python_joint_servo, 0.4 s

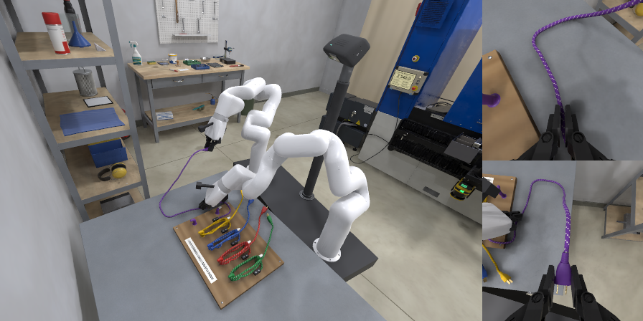R joints -136 57 147 154 -35 56 17, 399 -294 218, 41 12 -91, 27 -96 0, 23. L joints 81 31 -33 125 29 -6 3, 509 -77 29, 56 -25 -79, -41 -91 0, 6. Camera 770 698 858, -41 -72 -56, -89 45 8
right.servo_j([-2.374, 0.994, 2.569, 2.682, -0.602, 0.972, 0.297])
right.gripper.move(0.023)
left.servo_j([1.409, 0.549, -0.570, 2.184, 0.503, -0.107, 0.051])
left.gripper.move(0.006)

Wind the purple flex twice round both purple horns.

right.servo_j([-2.316, 0.925, 2.568, 2.419, -0.562, 1.054, 0.230])
right.gripper.move(0.000)
left.servo_j([1.177, 0.496, -0.394, 2.151, 0.423, -0.107, -0.058])
left.gripper.move(0.000)
